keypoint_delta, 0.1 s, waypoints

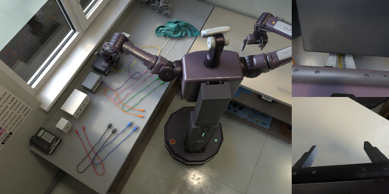R 580 1328 948, 0 100 0, -100 0 -1, 110. L -384 1515 962, -2 100 1, 49 0 87, 14. Base. Camera 1561, -8 90 42, 100 8 0

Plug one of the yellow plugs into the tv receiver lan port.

R500500500500500500500500500 L500500500505499507496499492 B500500500
